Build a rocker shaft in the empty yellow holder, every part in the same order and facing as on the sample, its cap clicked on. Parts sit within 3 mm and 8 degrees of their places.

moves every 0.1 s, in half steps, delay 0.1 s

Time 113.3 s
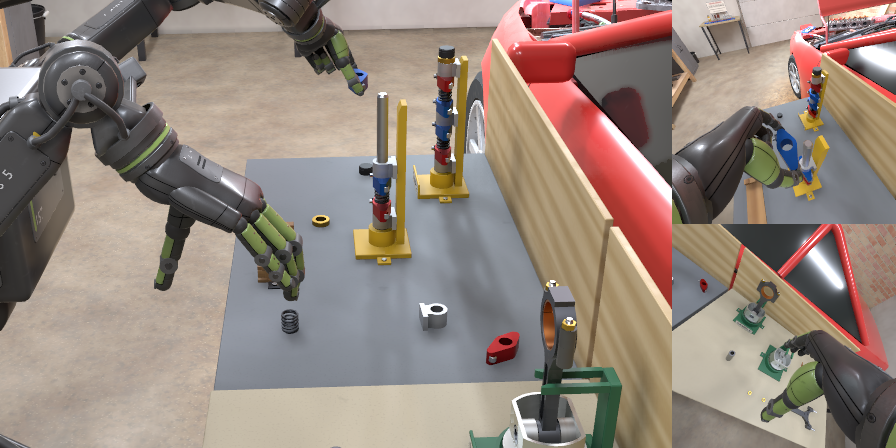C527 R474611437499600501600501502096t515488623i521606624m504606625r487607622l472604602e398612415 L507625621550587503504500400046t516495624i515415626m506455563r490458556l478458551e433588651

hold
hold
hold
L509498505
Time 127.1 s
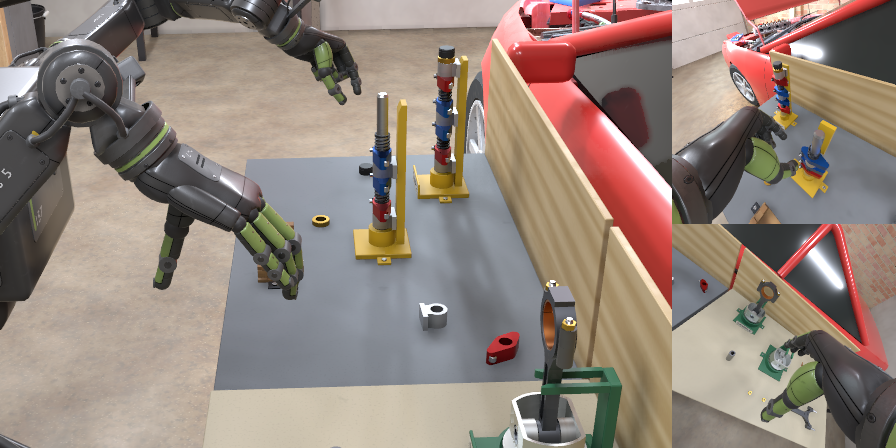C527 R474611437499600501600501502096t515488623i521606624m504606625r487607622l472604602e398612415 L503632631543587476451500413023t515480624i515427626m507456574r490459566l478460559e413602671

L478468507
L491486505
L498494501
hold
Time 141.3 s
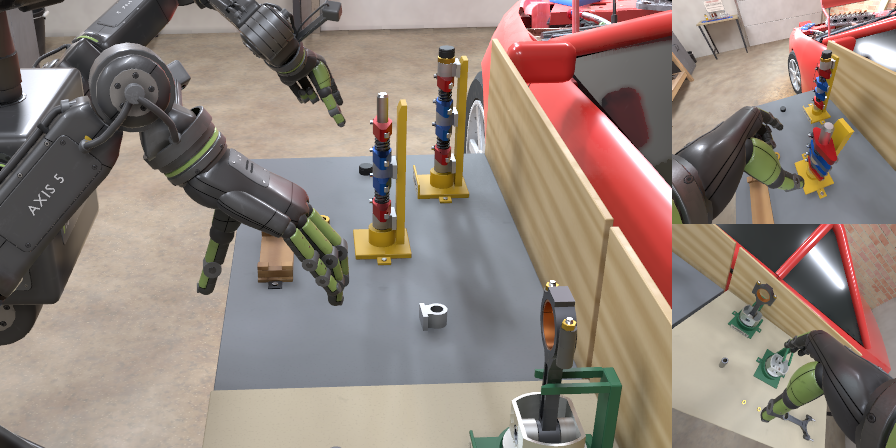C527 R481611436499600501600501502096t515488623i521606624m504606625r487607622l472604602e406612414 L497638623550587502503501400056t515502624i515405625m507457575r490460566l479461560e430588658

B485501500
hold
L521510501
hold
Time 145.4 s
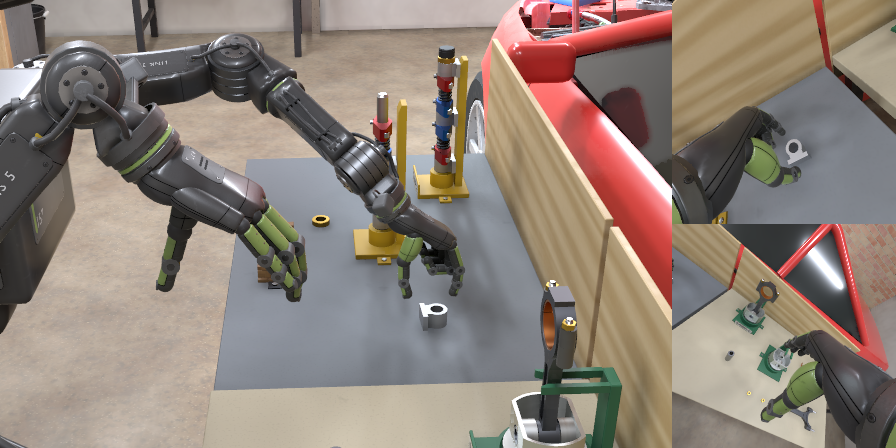C527 R474611436499600501600501502096t515488623i521606624m504606625r487607622l472604602e398612414 L535690560501599486400500492038t515489625i515418626m506457575r490460566l479461559e458618618

L507538499500504500500t500495500i500505500e505528483
L503536500t500496500i500505500
L500522500t500496500i500505500
L497512502t500496500i500505500
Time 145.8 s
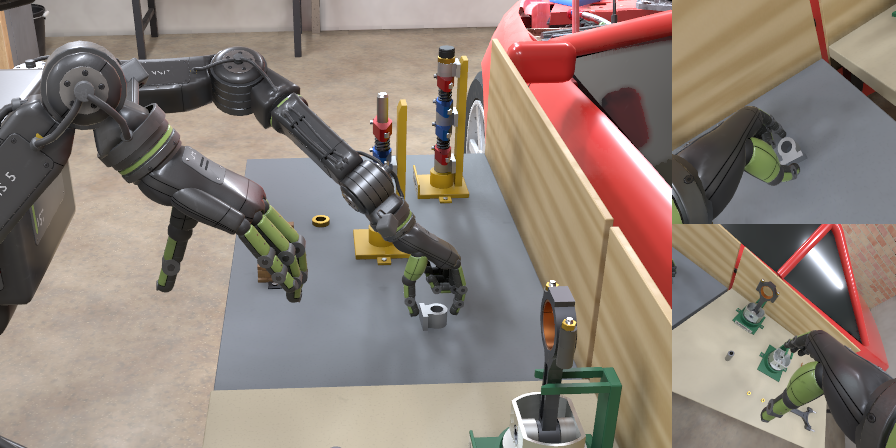C527 R474611436499600501600501502096t515488623i521606624m504606625r487607622l472604602e399612414 L537698560500599486400500494030t515484625i515423626m506457575r490460566l479461559e459623615

Lt500496500i500506500
Lt500496500i500506500
Lt500499500i500502500
Lt500493498i500508498m500500498r500500499l500499499
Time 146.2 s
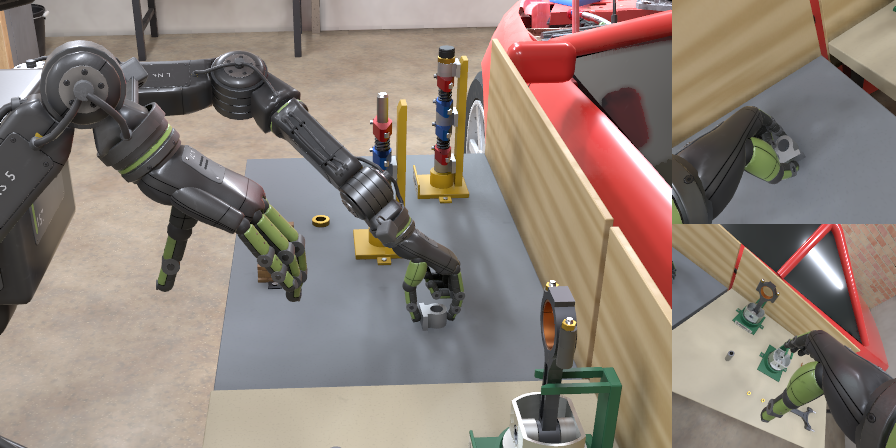C527 R474611436499600501600501502096t515488623i521606624m504606625r487607622l472604602e399612414 L536700560500599486400500494024t515481625i515428626m506457575r490460566l479461559e459624615

Lt500486497i501514496m500500497r500500497l500500498
L498496501t501482496i502517495m500500497l501500497
L498484501i502516496m500500497r500500497l501500497
L498470501500498500500t501481496i502516496m500500497r500500497
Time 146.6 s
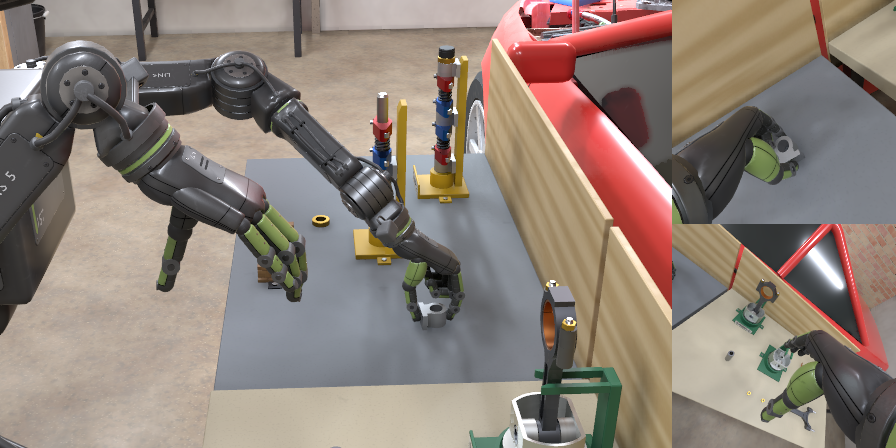C527 R474611436499600501600501502096t515488623i521606624m504606625r487607622l472604602e399612414 L536700560500599486400500494022t515480624i515430625m506457572r490460564l479461557e459624615

L489458506500486500500m500500497r500500497l500500498
L476454509498474501500m500500497r500500497l500500498
L462458513497464502500
L447468517497456505500t502482496m500500497r500499497l500499498e493460513
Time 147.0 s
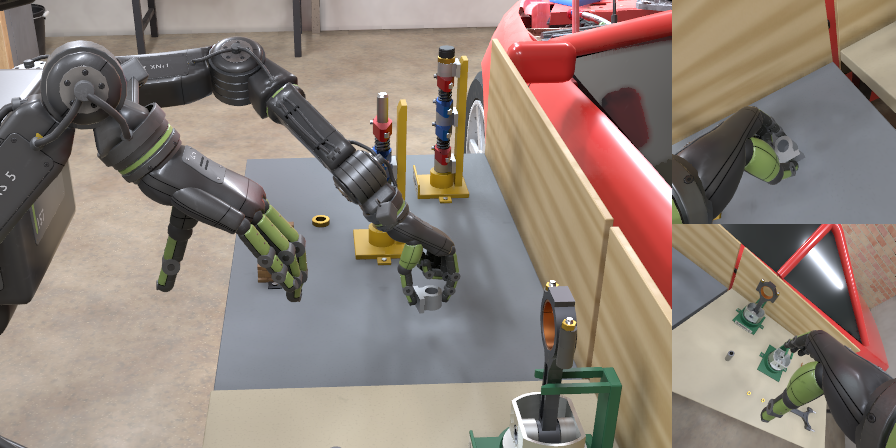C527 R474611436499600501600501502096t515488623i521606624m504606625r487607622l472604602e398612414 L534691561502599486402499481022t515480624i515430625m506457568r490460560l479461554e458619617

L435476518497452505500e493462511
L428482519499452506500m500500497r500499497l500499498e493468508
L421490522501450504500e495476504
L413496523501450504500e495480504
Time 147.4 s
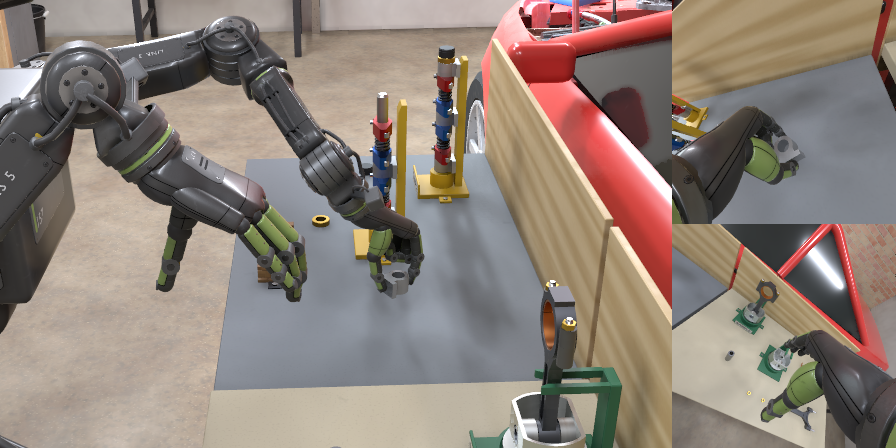C527 R474611436499600501600501502096t515488623i521606624m504606625r487607622l472604602e398612414 L520687565504599485415496448022t515480624i515430625m506457565r490459557l478460552e457611620

L408504522502452503500t501482496m500499498r500499499l500499499e499490498
L405510522506452501500e501494492
L413522516506458498500e505504483
L426534510506466498500m500499500r499498499l500499500
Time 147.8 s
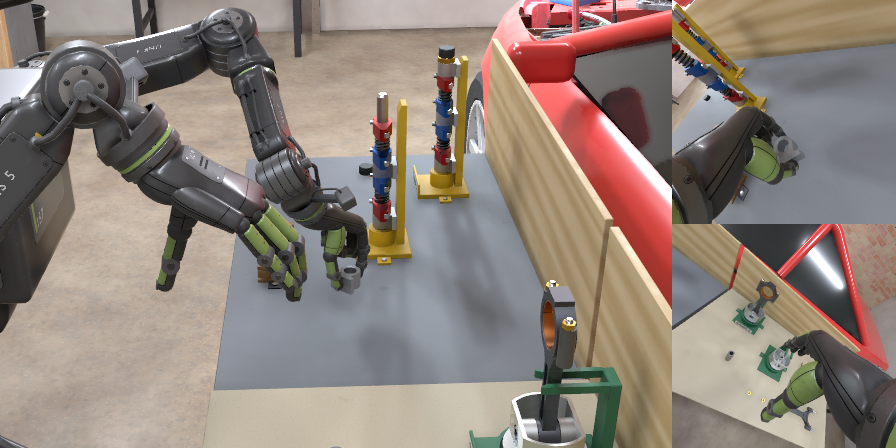C527 R474611436499600501600501502096t515488623i521606624m504606625r487607622l472604602e398612414 L501689569509599489438497421022t515480624i515430625m506456563r490458556l478459551e456608621

L450540504504474499500
L473536501503484500500
L490530500501492502500
L496522501t501486497i502512497e503522498
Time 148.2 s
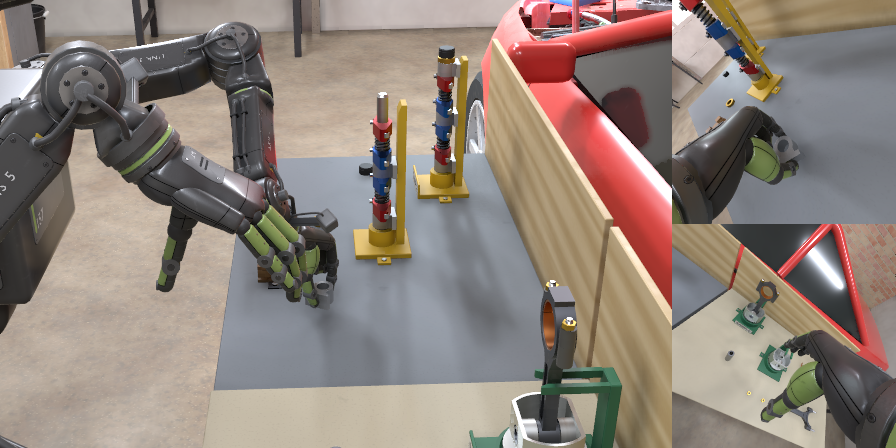C527 R474611436499600501600501502096t515488623i521606624m504606625r487607622l472604602e399612414 L492697570512599493452500412023t515480624i515430625m506455563r490457556l478458551e458613617

L496514501500500500500t500495499i500504499e503522500
L498506501t500501500i500499500e502512499
Lt500504500i500497500
L498500501t500505500i500496500
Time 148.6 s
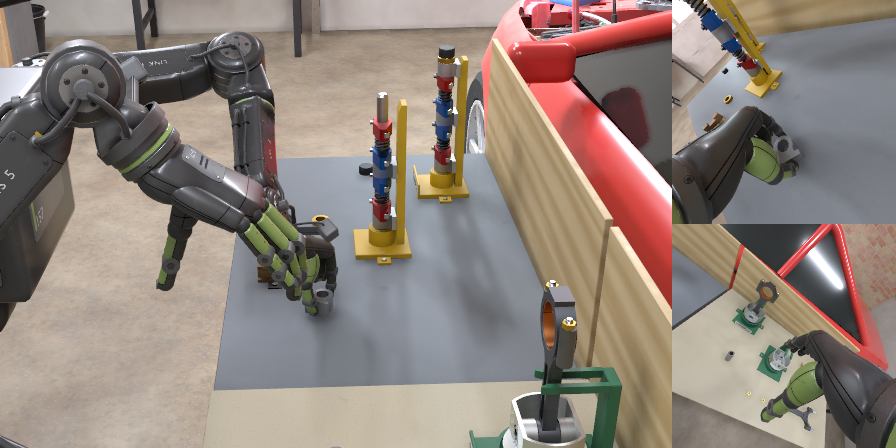C527 R474611436499600501600501502096t515488623i521606624m504606625r487607622l472604602e398612414 L492700570512599494453500412025t515481624i515428625m506455563r490457556l478458551e458617616

Lt500507500i500492500m500501505r500502504l501502503
Lt500504500i500494500m500500506r500501503l501503504
Lt500501500m500500506r500502507l500501504
L498496501m500500506r500501504l501502503
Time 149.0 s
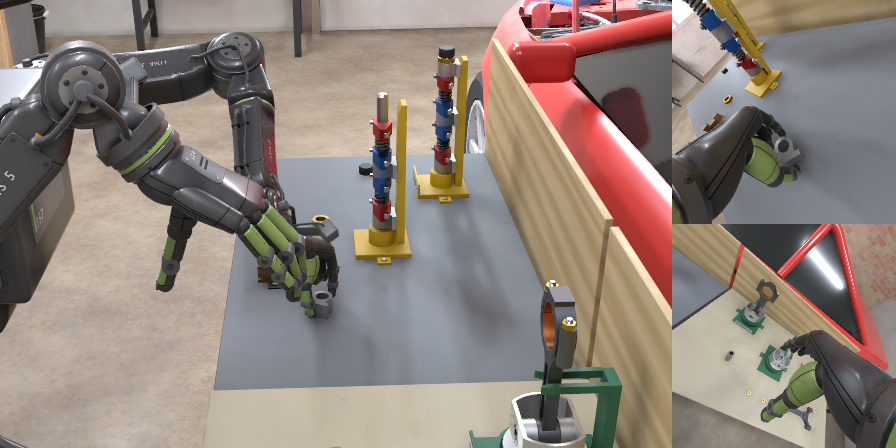C527 R474611436499600501600501502096t515488623i521606624m504606625r487607622l472604602e398612414 L492700570512599493452500412034t515487624i515420625m506455568r490458559l478460554e458617616

L498484501m500501505r500500504l501502503
L498472501t500498500i500501500m500501504r500501504l501501504
L497462502499506498500t500499500r500500502l500500502
L498458504498514497500r500500502
